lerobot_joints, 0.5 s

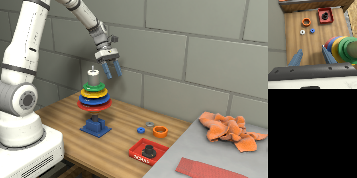R joints -5 21 109 -34 64 -63, 520 -68 233, -10 -51 -86, -99 7 7, 62. Torso joints 402. Camera -396 -773 643, 77 50 -38, 55 -83 2
{"j1.pos": -5.5, "j2.pos": 20.7, "j3.pos": 109.3, "j4.pos": -33.6, "j5.pos": 64.1, "j6.pos": -63.0, "grip.pos": 57, "t1.pos": 402.2}

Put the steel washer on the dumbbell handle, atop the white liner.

{"j1.pos": 11.2, "j2.pos": 29.2, "j3.pos": 105.5, "j4.pos": -21.9, "j5.pos": 47.3, "j6.pos": -89.0, "grip.pos": 57, "t1.pos": 402.2}
